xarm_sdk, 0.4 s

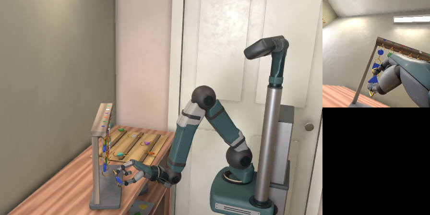R 474 357 109, 61 71 -35, 46 5 89, 15, tips 15 25 124, 16 68 126, 6 44 69. Base. Camera -97 1491 798, 32 -90 -30, -94 -34 3
arm.set_servo_cartesian([473.5, 357.1, 109.3, 111.7, -17.3, 132.9])
arm.set_gripper_position(136)
arm.move_thumb(14.5, 25.5, 124.4)
arm.move_index(15.6, 68.0, 125.7)
arm.move_middle(6.3, 43.6, 68.6)
base.move(0.0, 0.0, 0.0)

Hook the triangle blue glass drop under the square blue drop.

arm.set_servo_cartesian([491.1, 367.7, 105.9, 108.9, -16.7, 133.4])
arm.set_gripper_position(2)
arm.move_thumb(15.5, 29.4, 123.4)
arm.move_index(15.4, 63.9, 125.0)
arm.move_middle(6.2, 43.6, 69.4)
